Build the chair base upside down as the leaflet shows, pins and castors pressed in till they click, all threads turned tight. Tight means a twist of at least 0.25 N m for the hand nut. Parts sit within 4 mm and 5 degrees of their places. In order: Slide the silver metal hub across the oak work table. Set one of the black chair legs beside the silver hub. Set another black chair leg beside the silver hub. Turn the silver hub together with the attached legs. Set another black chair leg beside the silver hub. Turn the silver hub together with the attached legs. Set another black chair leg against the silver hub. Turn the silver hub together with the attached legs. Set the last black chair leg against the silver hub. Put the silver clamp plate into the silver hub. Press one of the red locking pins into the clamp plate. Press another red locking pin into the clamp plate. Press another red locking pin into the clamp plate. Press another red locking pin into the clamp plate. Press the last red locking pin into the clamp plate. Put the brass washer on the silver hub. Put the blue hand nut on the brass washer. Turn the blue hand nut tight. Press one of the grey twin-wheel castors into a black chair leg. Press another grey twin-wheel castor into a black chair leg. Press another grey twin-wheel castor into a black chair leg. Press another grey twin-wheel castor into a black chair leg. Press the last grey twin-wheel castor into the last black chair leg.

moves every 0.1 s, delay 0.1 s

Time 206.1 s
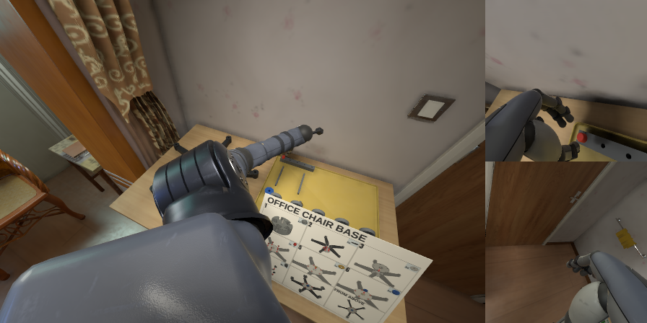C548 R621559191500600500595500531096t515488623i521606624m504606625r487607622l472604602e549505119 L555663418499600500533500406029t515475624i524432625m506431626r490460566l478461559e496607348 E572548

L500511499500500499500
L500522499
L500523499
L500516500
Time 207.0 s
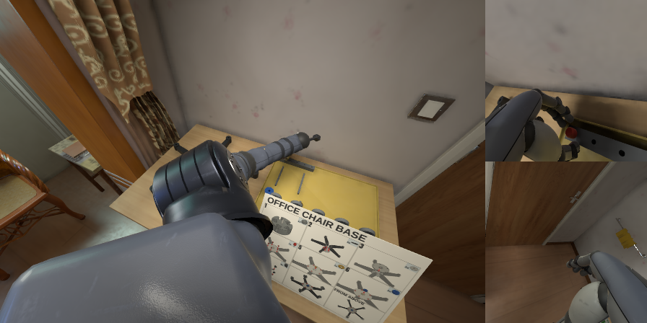C548 R621559191500600500595500531096t515488623i521606624m504606625r487607622l472604602e549505119 L555672418500600500533500406029t515475624i524432625m506431626r490460566l478461559e499609346 E572548

hold
Lt500495500i500505500m500506500
Lt500496500i500505500m500505500
Lt500496500i500505500m500505500
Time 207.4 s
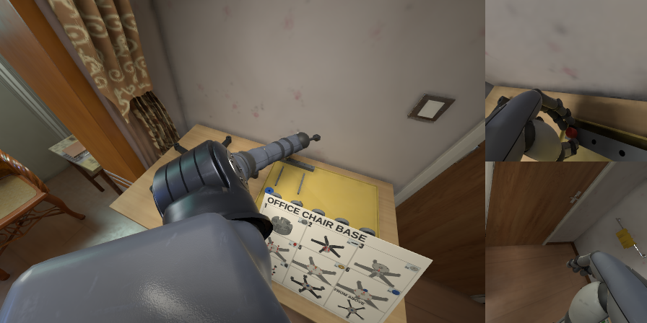C548 R621559191500600500595500531096t515488623i521606624m504606625r487607622l472604602e549505119 L555673418500600500533500406018t515470624i524437625m506437625r490460566l478461559e499609346 E572548

Lt500496500i500505500m500506500
Lt500496500i500505500m500505500
Lt500501500i500506500m500501500
Lt500498499i499501499m500502499
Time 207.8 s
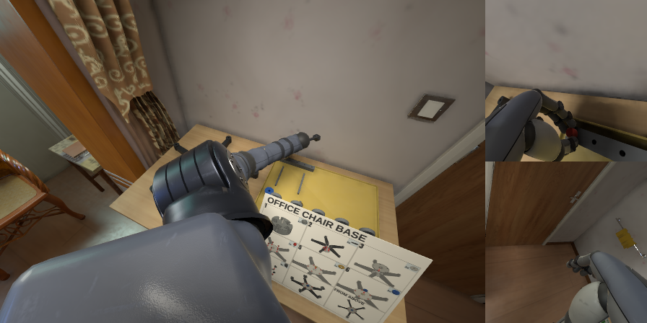C548 R621559191500600500595500531096t515488623i521606624m504606625r487607622l472604602e549505119 L555672418500600500533500406010t515468625i524442626m507443626r490460566l478461559e499609346 E572548

Lt501491497i499503498m499504498r500500499l501500499
Lt501485496i498504498m499506497r500500497l501500497
Li499505498
L500492500t501488496i499506498r500500497
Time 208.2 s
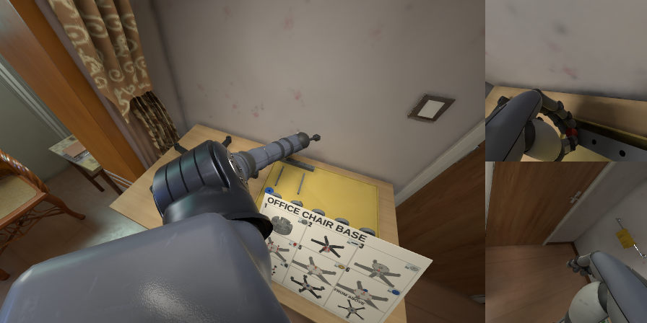C548 R621559191500600500595500531096t515488623i521606624m504606625r487607622l472604602e549505119 L554673418500600500533500406008t516465624i524442625m506443625r490460564l479461557e499609346 E572548

L500479500t500490497r500500497l501500498e492495507
L490468500l501499498
L474463499500499500500t500489497i498507498m500506498r500500497l500499498
L457467499500498500500t500487496m500507497r500500497l500500498
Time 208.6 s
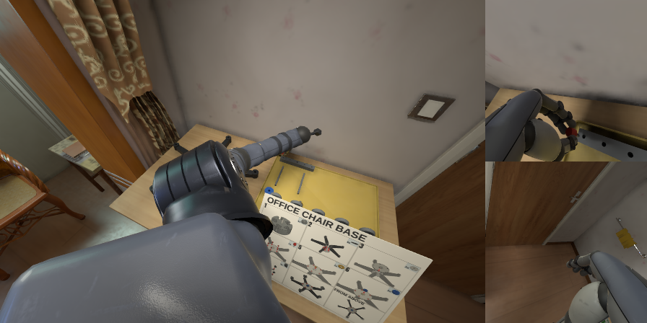C548 R621559191500600500595500531096t515488623i521606624m504606625r487607622l472604602e549505119 L552663418500600500533500406008t515466624i524442625m506443625r491460561l479460555e494607348 E572548

L445478498500497500500t501485495i498508497m500508497l500500498
L438490498499497500500t501484494m500508496r500499497l500499498
L436496498499497500500l500499498
L437498498500496501500i499508497
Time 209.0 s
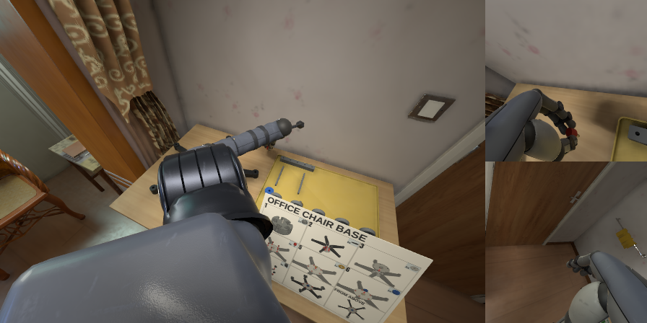C548 R621559191500600500595500531096t515488623i521606624m504606625r487607622l472604602e549505119 L529655417501600500537500407007t515465624i523443625m506444625r491460558l479459552e472604350 E572548

L437500498500496501500r499499499l500499499e451489487
L437500498500497500500
L437500497499497500500
L437500497499496501500r500498499
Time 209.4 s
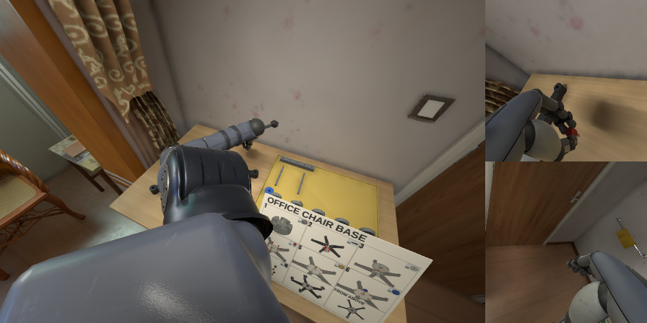C548 R621559191500600500595500531096t515488623i521606624m504606625r487607622l472604602e549505119 L498655416501600500542500409007t515465624i524443625m506444625r490459556l478458551e446600342 E572548

L438500498500496501500e466494475
L437500498500496501500e468492474
L437500498500496501500e471492474
L437501497500496500500e474492474
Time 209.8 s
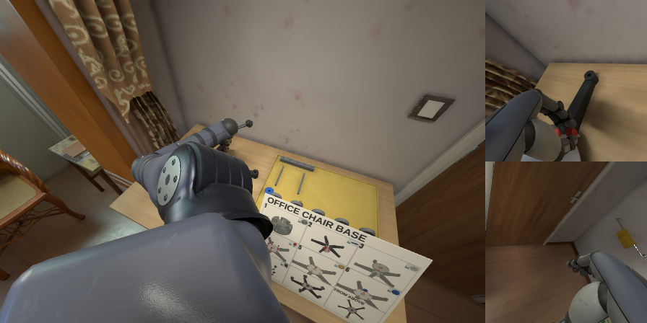C548 R621559191500600500595500531096t515488623i521606624m504606625r487607622l472604602e549505119 L471655415500600500547500412007t515465624i524443625m506444625r490457556l478458551e432597331 E572548

L437501497500497500500e477494474
L440503498500497500500e486504473
L446506498e491506477
L458511498501498501500
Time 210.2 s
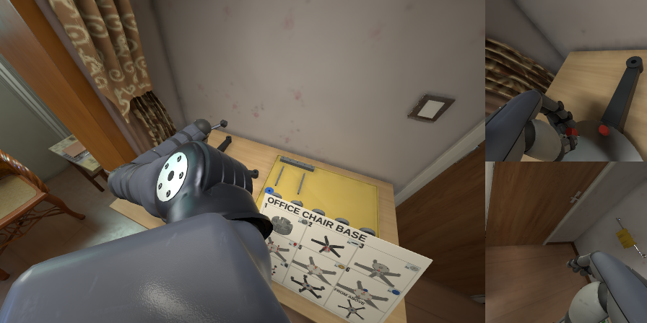C548 R621559191500600500595500531096t515488623i521606624m504606625r487607622l472604602e549505119 L449655415501600499551499414007t516465624i524443625m506444625r490457556l478458551e426596322 E572548

L473516499
L486515499
hold
hold
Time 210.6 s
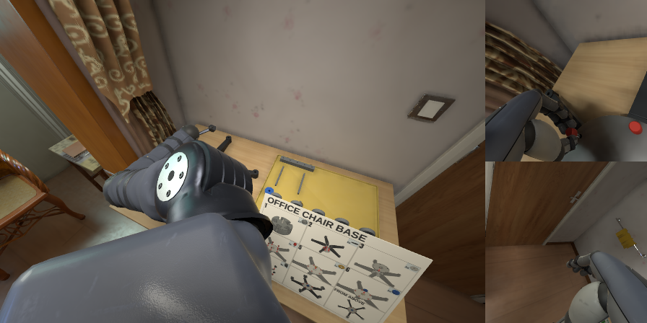C548 R621559191500600500595500531096t515488623i521606624m504606625r487607622l472604602e549505119 L438661414500600500552500414007t516465624i524443625m506444625r490457556l478458551e424598317 E572548

L501499500500500500500
hold
L500500501
L500501500502500500500
L500502500
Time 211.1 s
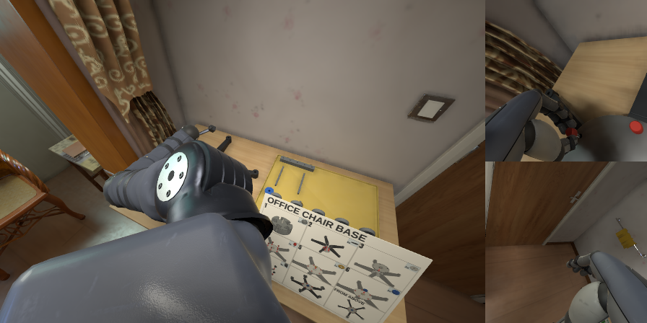C548 R621559191500600500595500531096t515488623i521606624m504606625r487607622l472604602e549505119 L438661414500600500552500414007t516465624i524443625m506444625r490457556l478458551e424598317 E572548

L500504499t500485495i498509497
L500505500501500499500
L500507500
L500506500500500500500
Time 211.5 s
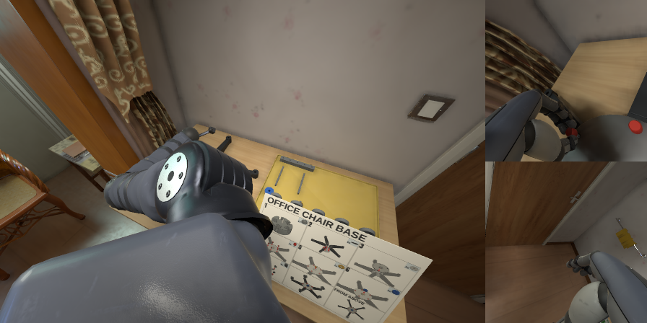C548 R621559191500600500595500531096t515488623i521606624m504606625r487607622l472604602e549505119 L438663414501600503552502414007t515466624i524443625m506444625r490457556l478458551e425599316 E572548

hold
L499503499
hold
hold
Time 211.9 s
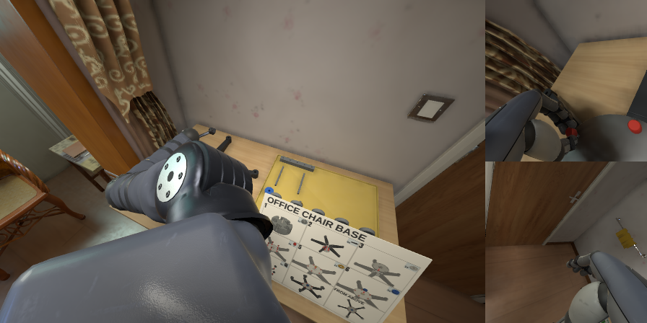C548 R621559191500600500595500531096t515488623i521606624m504606625r487607622l472604602e549505119 L438663415500600503552502414007t515466624i524443625m506444625r490457556l478458551e425600317 E572548

L499507499499499500500t501477491i497512495m499511495
L499512499t502472488i497514494m499513493
L499518499498499501500t502471488i497515494m499514493
L499523499t504471487i497514494
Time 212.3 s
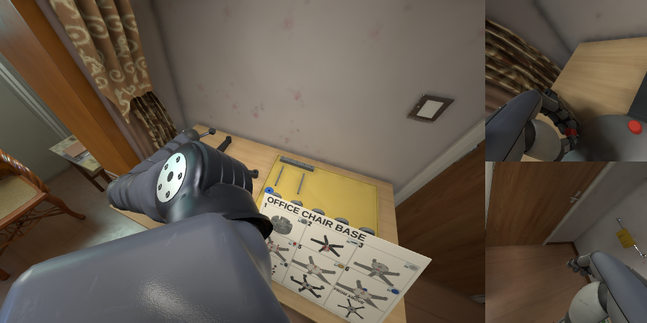C548 R621559191500600500595500531096t515488623i521606624m504606625r487607622l472604602e549505120 L438664415500600503552503415006t515465624i525444625m506444625r490457556l478458551e425600318 E572548

L499523499
L498521500
L497515500
L497510499
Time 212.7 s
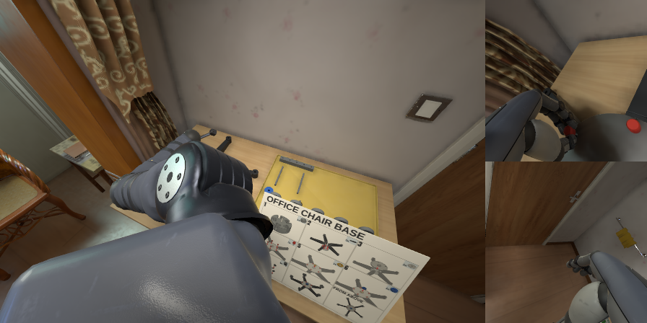C547 R621560191500600501595500531096t515488623i521606624m504606625r487607622l472604602e548505121 L438665416499600503552503415004t515464623i526445625m506445624r490457556l478458551e426601319 E572548

L497510499
L498510499
hold
hold
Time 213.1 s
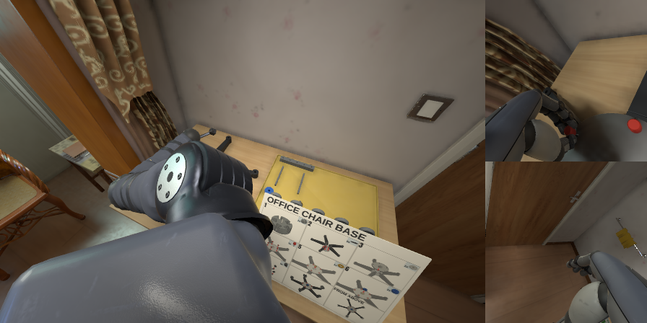C548 R621559191500600500595500531096t515488623i521606624m504606625r487607622l472604602e549505120 L438664415499600502552502415004t515464623i526445625m506444624r490457556l478458551e426601318 E572548

Lt503478491i496510496m499511495
Lt501493498i499503499m500504499
Lt500501500i500499500m500499500
Lt500502500i501498500m501498500
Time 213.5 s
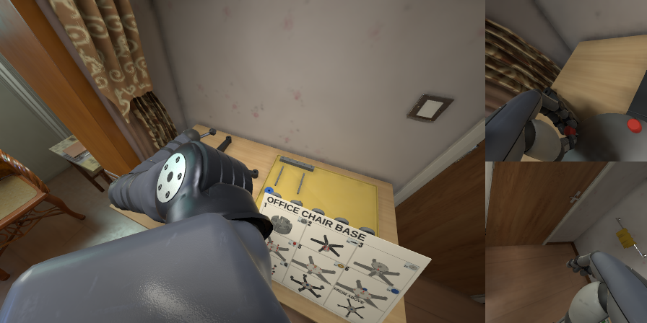C548 R621559191500600500595500531096t515488623i521606624m504606625r487607622l472604602e549505120 L438664415499600502552502415006t515465623i525444625m506444624r490457556l478458551e426601318 E572548

Lt500502500i500497500m500496500
Lt500503500i500496500m500496500
Lt500506500i499492500m500492500r500502504l501502502
Lt500505501m500494501r500501504l501503503
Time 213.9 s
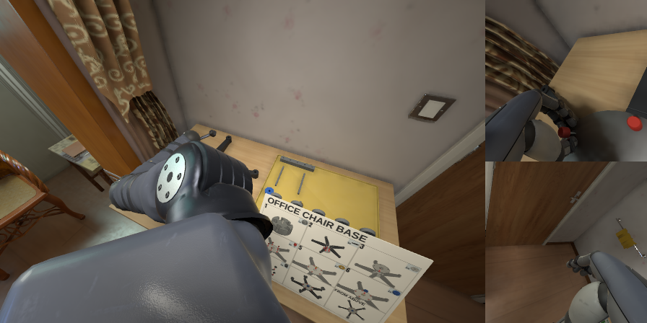C548 R621559191500600500595500531096t515488623i521606624m504606625r487607622l472604602e549505118 L438667414500600501553501415013t514468624i526440625m506440624r490457556l478458551e427601316 E572548

Li498496501m500495501r500502507l500501504
Lr500500504l500501503
L499499501r500500504
L500489501t501500500r500500502l500500502
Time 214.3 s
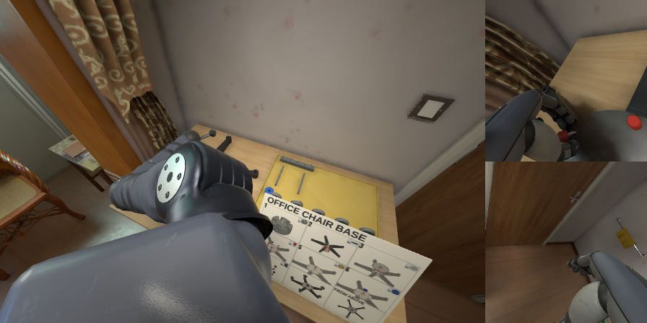C548 R621559191500600500595500531096t515488623i521606624m504606625r487607622l472604602e549505119 L438667414499600501553501415023t514473624i524434626m506434625r490459562l479461556e426601317 E572548

L501480501r500500502l500500502e493490501
L501484500r500500502
L500494499l500500502
Lr500501501
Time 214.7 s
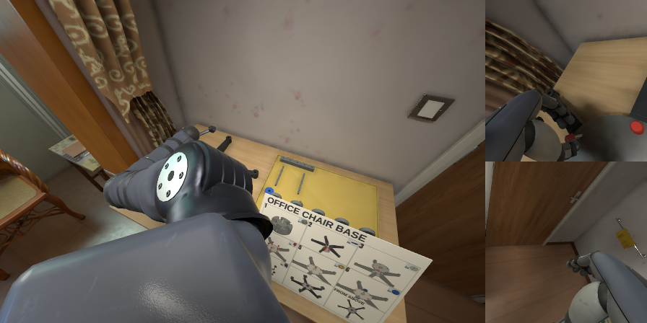C548 R621559191500600500595500531096t515488623i521606624m504606625r487607622l472604602e549505119 L438661414499600501553501415023t515472624i524434626m506434625r490459565l478461558e425598317 E572548

Li500499500l501500502
hold
hold
Lt500495500i500507500m500505500
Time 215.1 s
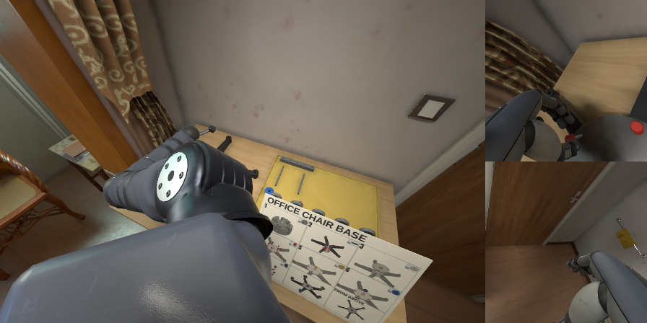C548 R621559191500600500595500531096t515488623i521606624m504606625r487607622l472604602e549505119 L438661414499600501553501415024t515472624i524433626m506434625r490460566l479461560e424598317 E572548

hold
Lt500495500i500507499m500505500
Lt500495500i500507499m500505500
Lt500496500i500506500m500505500
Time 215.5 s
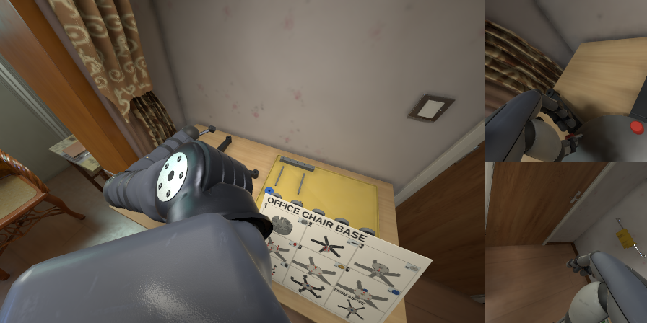C548 R621559191500600500595500531096t515488623i521606624m504606625r487607622l472604602e549505119 L438661414499600501553501415012t515467624i524441625m506439625r490460566l479461560e424598317 E572548

Lt500496500i500505500m500505500
Lt500495500i500505500m500505500
Lt500495500i500504500m500505500
Lt500495500m500505500
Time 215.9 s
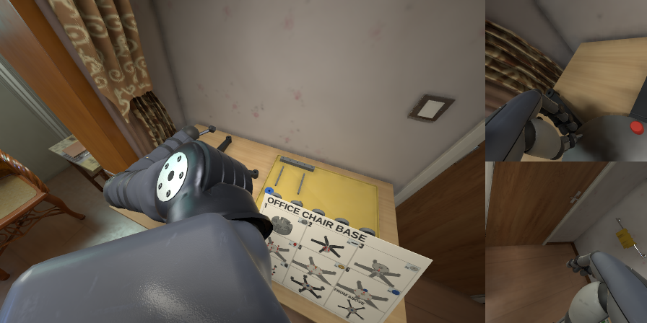C548 R621559191500600500595500531096t515488623i521606624m504606625r487607622l472604602e549505119 L438661414499600501553501415000t515461625i524448626m506446626r490460566l479461560e424598317 E572548

Lt500499499m500501499
L500501500t501488496i498506497m500506497r500500499l500500499
L499503500t502475489i496513494m499512493r500500497l500500497
L499507500t505463480i494518491m498518490
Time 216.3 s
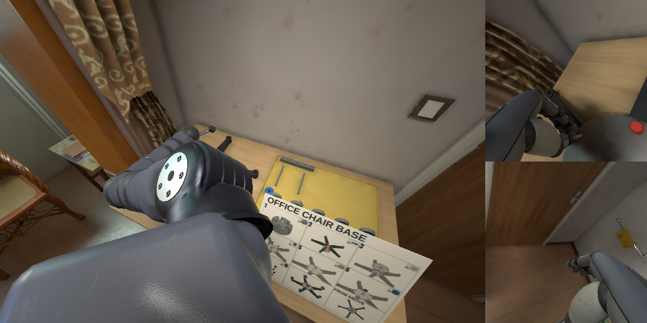C548 R621559191500600500595500531096t515488623i521606624m504606625r487607622l472604602e549505119 L438661414499600501553501415000t515458624i524450625m506449624r490460565l479461559e425598317 E572548

L499511500t504471485i496515493m498513493r500500497l501500497
L500512500t502480490i496511495m499509495r500500497l501499497
L500510500t501491495i498506497m499503498r500500497
L500506500t500499499i501503499m498499501r500500497l500500498
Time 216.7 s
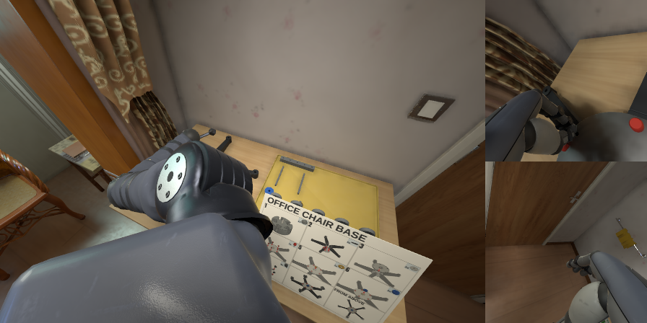C548 R621559191500600500595500531096t515488623i521606624m504606625r487607622l472604602e549505119 L438666414499600501553501415000t516455623i522449626m508451624r491460561l479460555e426600317 E572548

Lt500500499i502501500m497498501r500500497l500500498
L499498499t500497498i499504499m499500500r499499498l500499499
L500492500t500496498m500502499r499498500l500499500
L500490500t501494498l500500501
